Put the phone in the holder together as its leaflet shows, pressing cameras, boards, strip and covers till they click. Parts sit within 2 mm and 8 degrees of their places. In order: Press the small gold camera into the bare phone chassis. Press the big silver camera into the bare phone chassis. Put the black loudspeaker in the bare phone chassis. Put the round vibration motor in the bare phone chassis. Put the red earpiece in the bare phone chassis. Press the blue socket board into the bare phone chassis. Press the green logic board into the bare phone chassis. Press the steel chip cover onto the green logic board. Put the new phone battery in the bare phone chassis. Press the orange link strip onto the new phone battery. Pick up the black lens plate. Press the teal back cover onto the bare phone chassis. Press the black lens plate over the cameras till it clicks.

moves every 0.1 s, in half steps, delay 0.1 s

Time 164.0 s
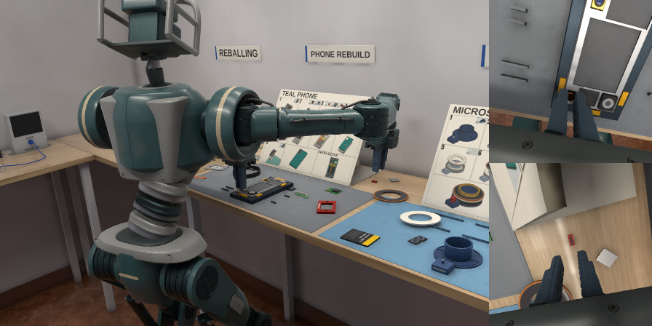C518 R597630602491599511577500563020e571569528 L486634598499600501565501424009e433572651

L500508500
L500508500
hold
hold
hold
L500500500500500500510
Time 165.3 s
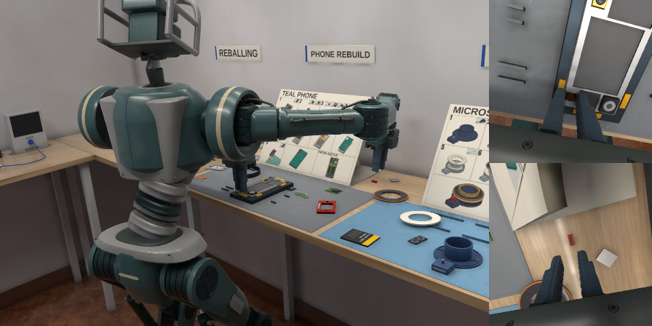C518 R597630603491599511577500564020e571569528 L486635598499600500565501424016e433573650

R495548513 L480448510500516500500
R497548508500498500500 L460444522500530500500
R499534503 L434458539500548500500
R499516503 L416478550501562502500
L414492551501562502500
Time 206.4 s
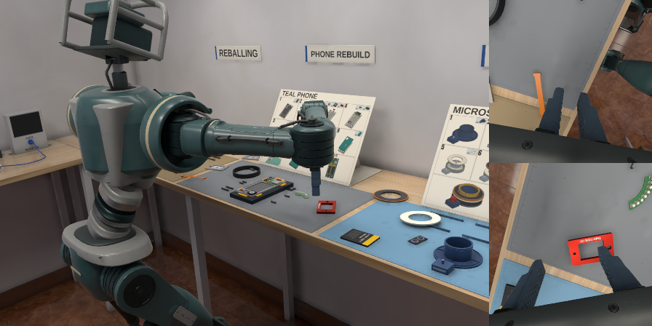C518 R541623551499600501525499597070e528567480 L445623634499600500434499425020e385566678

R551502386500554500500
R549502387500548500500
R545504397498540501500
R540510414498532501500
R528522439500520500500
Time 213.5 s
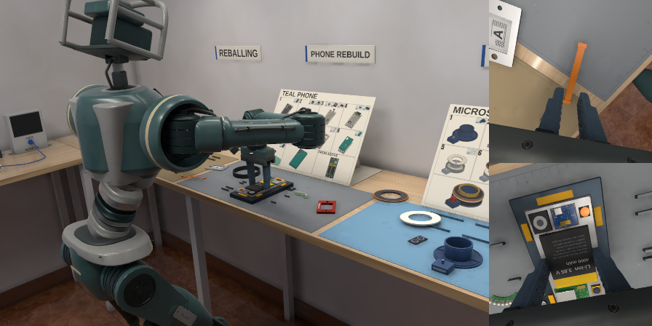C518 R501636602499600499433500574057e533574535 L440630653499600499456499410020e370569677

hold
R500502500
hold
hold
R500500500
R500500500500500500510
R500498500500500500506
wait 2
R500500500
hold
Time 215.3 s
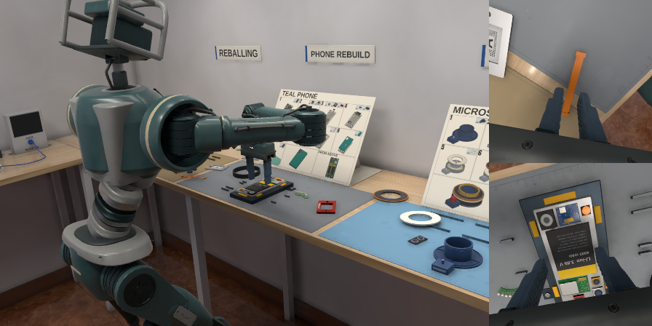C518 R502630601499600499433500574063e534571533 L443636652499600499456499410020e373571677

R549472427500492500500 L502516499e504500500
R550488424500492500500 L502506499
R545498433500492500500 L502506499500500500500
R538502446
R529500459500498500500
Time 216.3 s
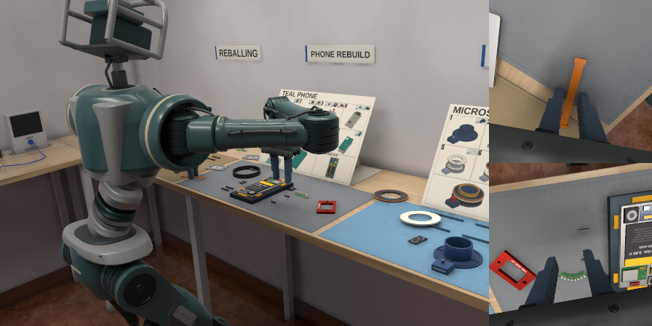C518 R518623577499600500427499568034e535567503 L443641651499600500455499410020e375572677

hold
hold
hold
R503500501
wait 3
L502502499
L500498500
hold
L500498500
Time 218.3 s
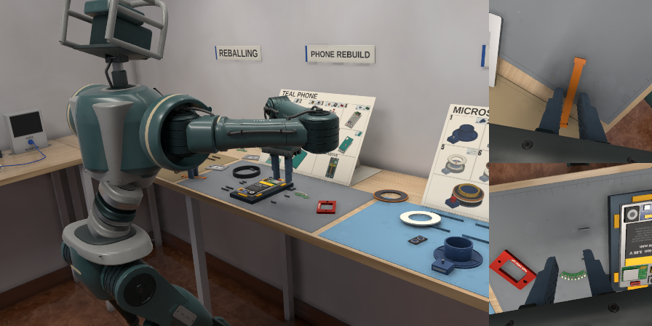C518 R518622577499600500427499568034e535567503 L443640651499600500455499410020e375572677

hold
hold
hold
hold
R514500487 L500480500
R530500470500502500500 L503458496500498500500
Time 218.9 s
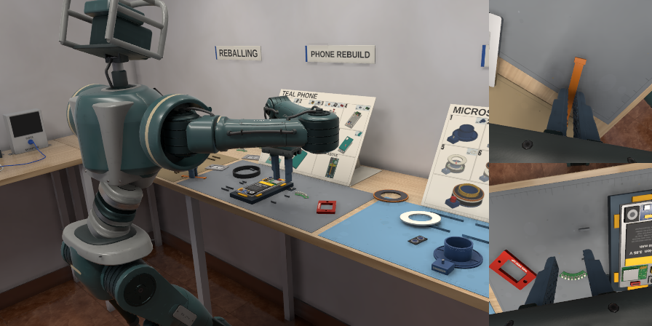C518 R519622576499600500427499568034e535567503 L443639651499600500455499410004e375572677

R549500449500504500500 L514438487500488500500
R547502450500504500500 L518442482500484500500
L511470490
R505500496
L501502502
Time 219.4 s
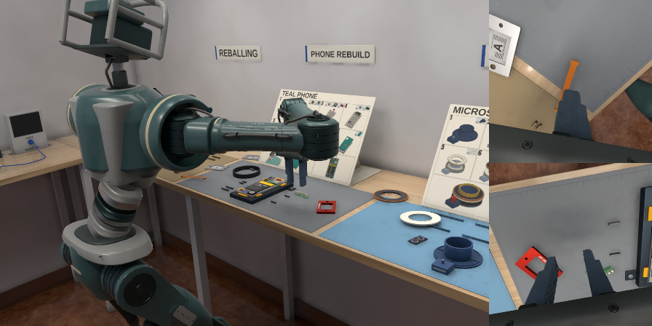C518 R528623567499600500428499570034e533567492 L446628648499600500462500407000e377568678

hold
L500500500500500500520
R509500491 L496508502500502500500
R520500481500502500500 L494520505500506500500
R535500467500504500500 L491536509500510500500
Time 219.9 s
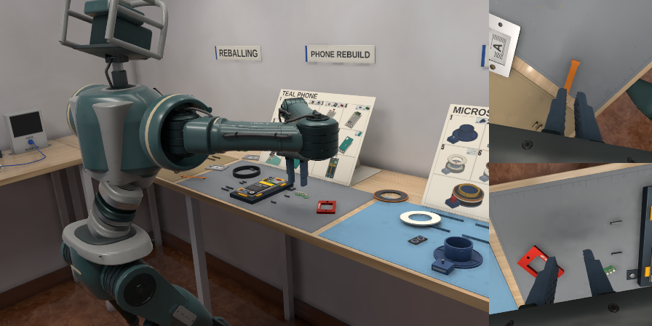C518 R529622566499600500428499570034e533567491 L446629649499600500461499408017e377568678

R549500454500506500500 L489550510500510500500
R560500441500508500500 L490548507500508500500
R568500435500508500500 L495538504
R568500438500506500500 L499524503
R561500443500506500500 L500512500
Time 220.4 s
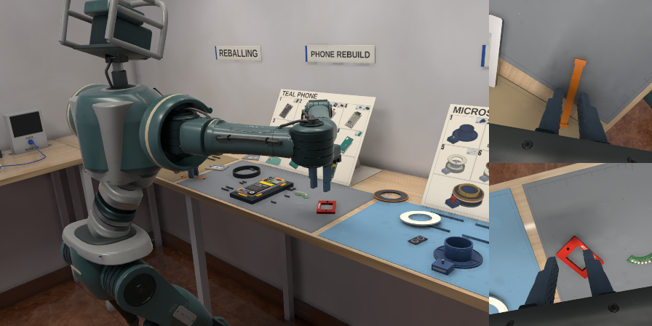C518 R544623552498600500433499574034e528567479 L444640651499600500455499411020e375573677

R549500454500506500500 L500506500
R537500466499504498500
R525500479
R514500488500502500500
R506500495
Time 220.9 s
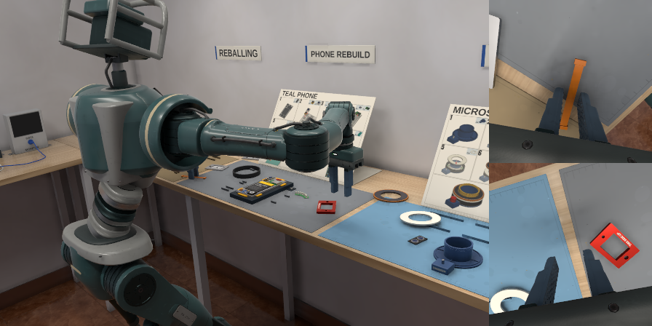C518 R555622542499600501436499577034e524567473 L444641651499600500455499411020e375573677

hold
R500500500
hold
hold
L500502500
L498498501
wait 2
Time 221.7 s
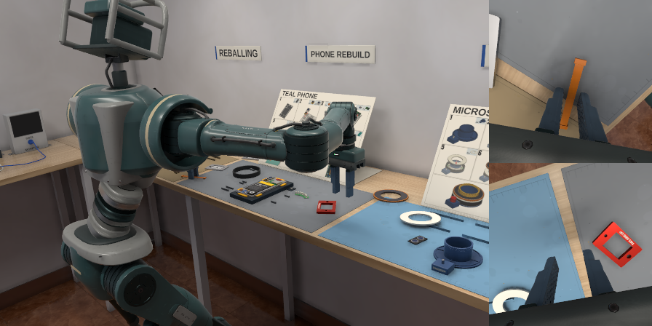C518 R555623541499600501436499577034e524567473 L443640651499600500455499410020e374573677

L500498500
hold
L500498500500500500480
hold
hold
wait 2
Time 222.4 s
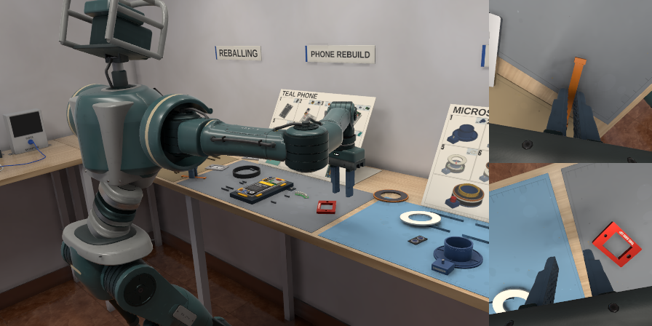C518 R555622541499600501436499577034e524567473 L443640651499600500455499410009e374573677

hold
L500500500500500500510
L500500500500500500505
hold
hold
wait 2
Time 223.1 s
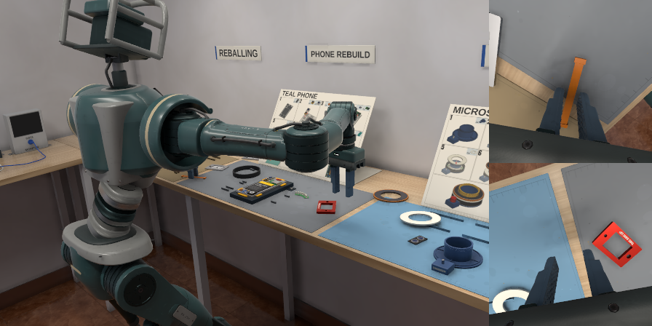C518 R555622541499600501436499577034e524567473 L443640651499600500455499410019e374573677

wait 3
L500502500
hold
hold
L500500500500500500486
hold
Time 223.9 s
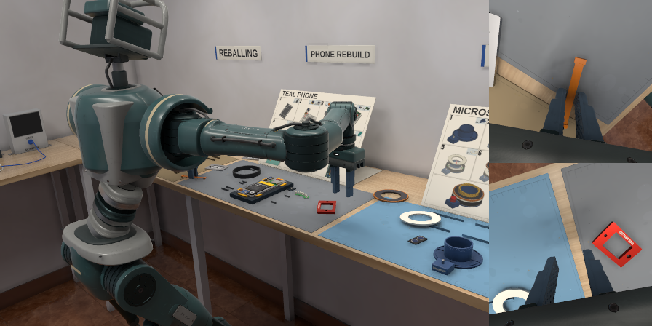C518 R555622541499600501436499577034e524567473 L443640651499600500455499410014e374573677

hold
hold
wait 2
R512500488 L500480500
R526500472500502500500 L503458496500498500500
R540500454500504500500 L514436487500488500500
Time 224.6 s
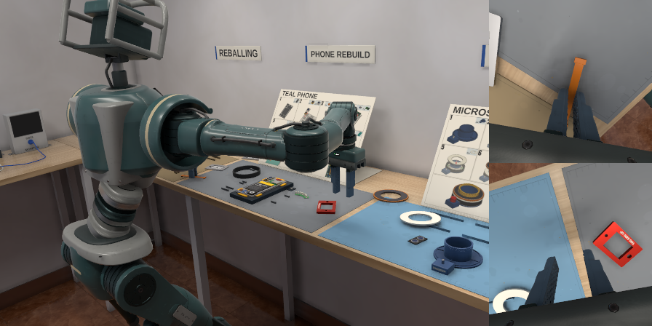C518 R556622540499600501436499577034e524567472 L443639651499600500455499410009e374572677

R553500440500506500500 L530424474500476500500
R564502426500510500500 L560438450500462500500e584472503
R571502418500510500500 L585464427498450501500
R575502416500510500500e496496491 L597484417498442501500
R573502417500510500500e499494498 L601496415500438500500
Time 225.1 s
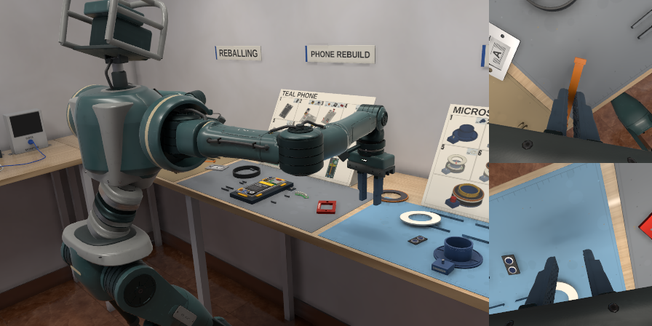C518 R572623523499600501442498581034e521567468 L456623641498600500482500402009e391567678

R566504425499510498500e504496505 L601500415500436500500
R558510436499508498500 L601502415499436498500
R541522456 L600502418499436498500
R523532473 L598504418500440500500
R511526490 L590510425502452499500
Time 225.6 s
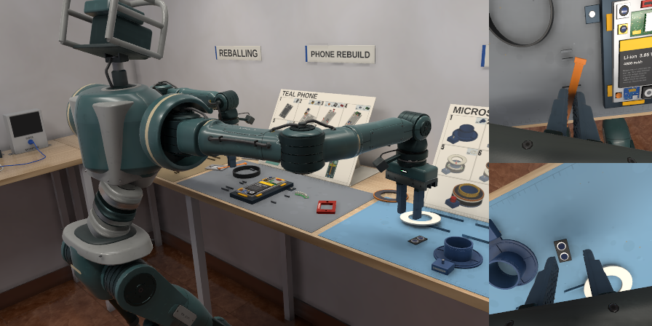C518 R588625504499600501448499585034e522566469 L483622617498600500540501408009e425567665

R504516498 L577518435501464497500
R500508500500502500500 L551534459499476498500
L525544483499486498500
L510538497
L503524501500498500500
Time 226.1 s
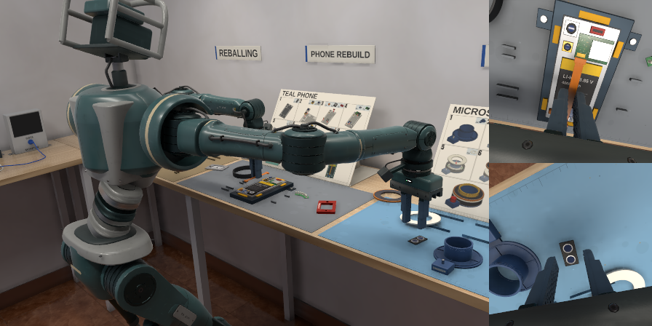C518 R590630503499600501448499586034e522567470 L500629603498600500566501425009e442570650

L500510500
hold
hold
hold
hold
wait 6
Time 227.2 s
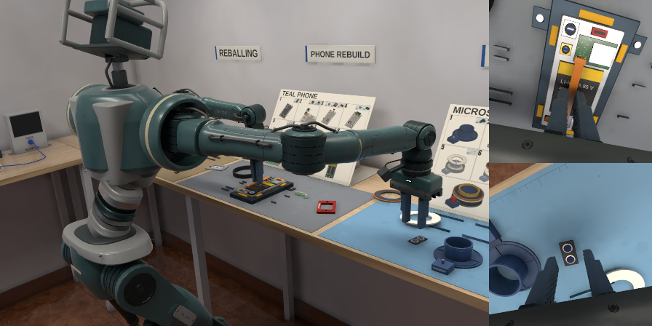C518 R590630503499600501448499586034e522567470 L500632603498600500567501425009e442572650

L502508499500502500500
L502514499
L502512499
L500508500
L500508500
L500506500
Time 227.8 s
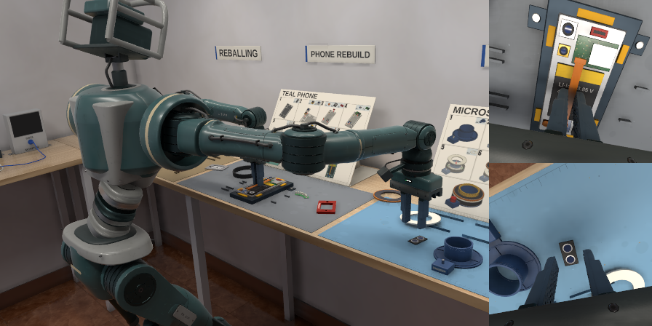C518 R590629503499600501448499586034e522567470 L501634603498600500566501425009e443573649

hold
R498500501
hold
hold
L498508501
L498514501
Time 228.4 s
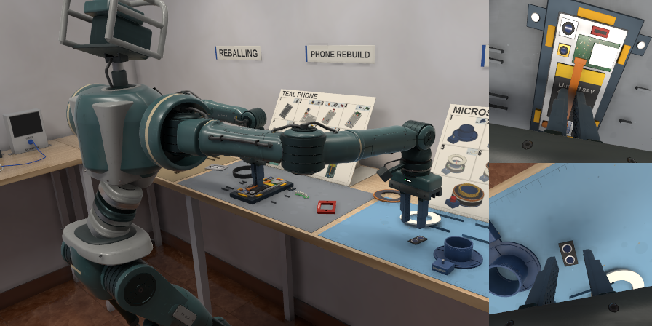C518 R589629503499600501449499586034e522567470 L501635603499600500566501425009e443573649

L496520502
R502500499 L496526500
L496528500499500503500
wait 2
L498514501
L500504500500500500500
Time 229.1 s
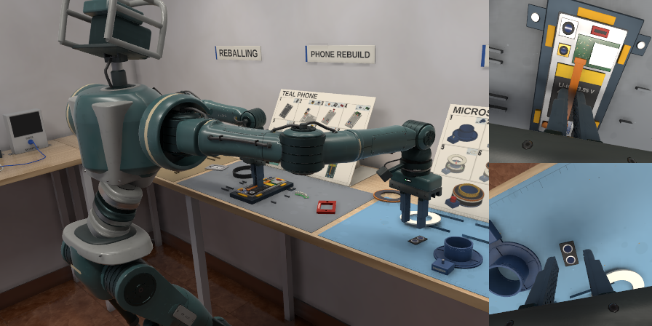C518 R589629503499600501448499586034e522567470 L501635602499600500566501425009e442574649

L500500500
L500500500500500500510
R500500500 L500500500500500500506
hold
hold
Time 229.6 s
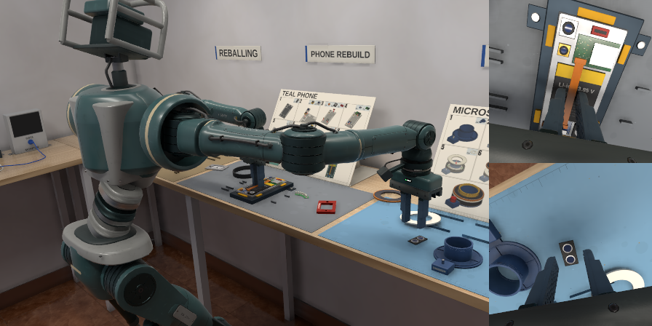C518 R589629503499600501448499586034e522567470 L501635602499600500566501425015e442573649

hold
hold
L500494500
L500486500500500500485
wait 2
L500500500
hold
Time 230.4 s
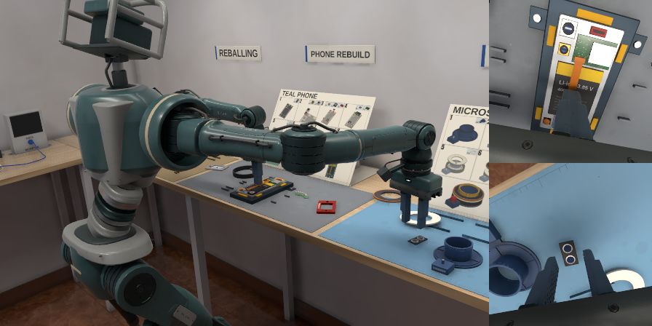C518 R589629503499600501448499586034e522567470 L501633602499600501566501425000e442572649

L500504500
L500510500
L498516501
L498518501499500503500
L498522501
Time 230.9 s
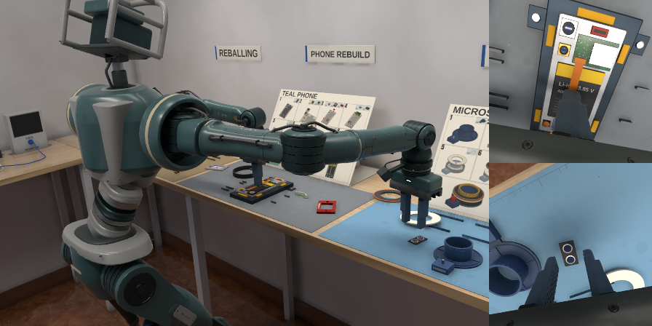C518 R589629503499600501448499586034e522567470 L501635602499600500566501425000e442573649

L496528500
L496532500
L496536500500500504500
hold
hold
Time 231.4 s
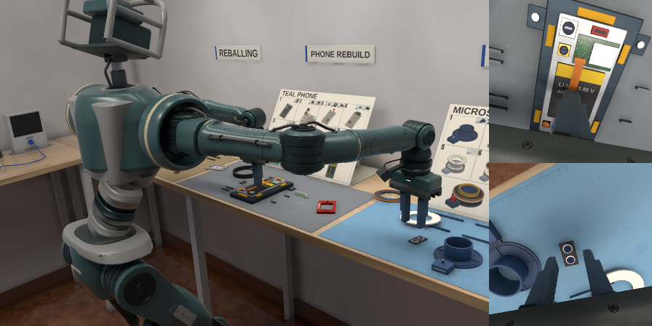C518 R589629503499600501448499586034e522567470 L501635602499600500566501425000e443574649

L498518501498500501500
L500502500500500500500
L500492500
L500486500
L500488500
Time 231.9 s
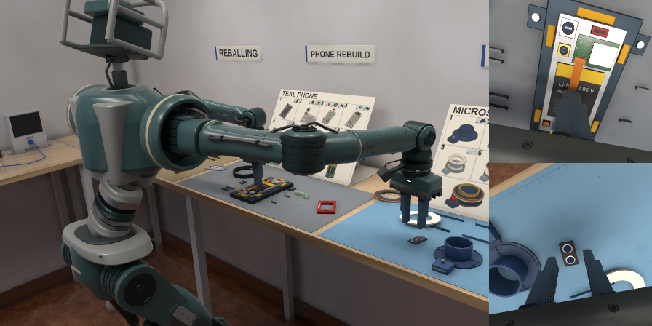C518 R589630503499600501448499586034e522567470 L501634602499600500566501425000e443573649

hold
hold
R504510500 L500484500
R510522502 L497466504500502500500
R513538503 L490460507499506498500
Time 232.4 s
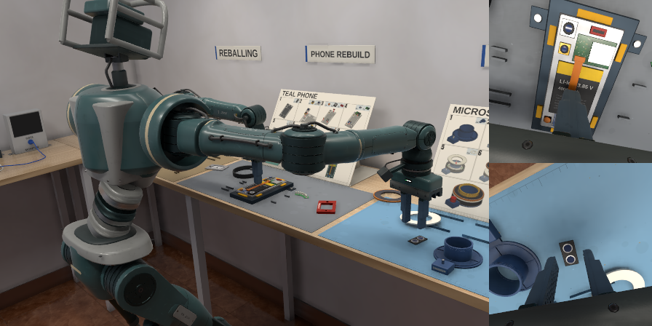C518 R590630503499600501449499586034e522567470 L500631602498600500566501425000e443572649

R513546503 L485462510500512500540
R510542502 L487472509500510500540
R507534501 L492486506500506500540
R503522501 L495496503500502500540
R500510500 L498500501500500500540
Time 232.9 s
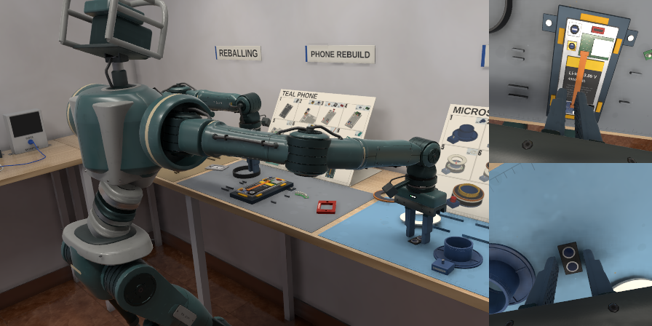C518 R593640503499600501449499586034e525570475 L498623605499600500560501420017e440567653

L500502500500500500540
L502502499501500502540
L502500499501500502540
L502500499500500500538
hold
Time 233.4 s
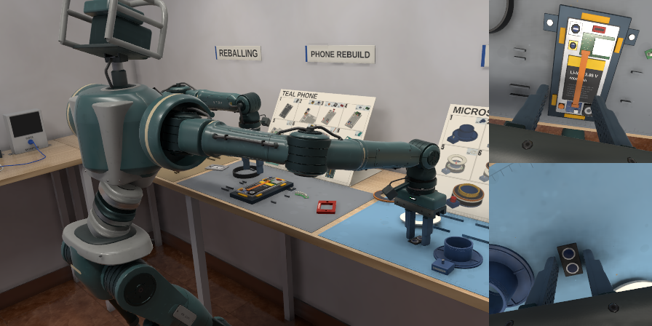C518 R593641503500600501449499586034e525570475 L497623605499600501560501420062e440567653

hold
R500502500
R500498500
hold
hold
